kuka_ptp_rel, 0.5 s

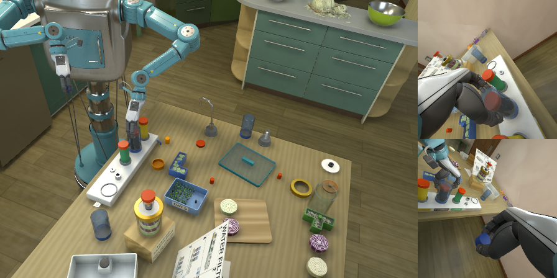R joints 84 18 -85 125 47 -95 86, 376 12 280, 0 0 -100, 96 28 0, 22, tips 15 25 124, 21 63 125, 4 62 125. L joints 84 64 -107 113 40 -49 68, 471 289 153, -1 0 -100, -100 7 1, 64, tips 16 -7 124, 21 -87 126, 4 -86 125. Torso joints 438. Base. Camera 1531 534 1146, -72 6 -69, -1 100 9

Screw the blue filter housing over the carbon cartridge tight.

R: PTP_REL {A1 0.10, A2 -0.07, A3 0.10, A4 0.05, A5 0.13, A6 -0.14, A7 0.04}
R: GRIP(7.5)
L: PTP_REL {A1 -4.74, A2 -16.82, A3 7.79, A4 -7.08, A5 5.40, A6 -42.35, A7 49.60}
SET_torso({t1 -0.8})
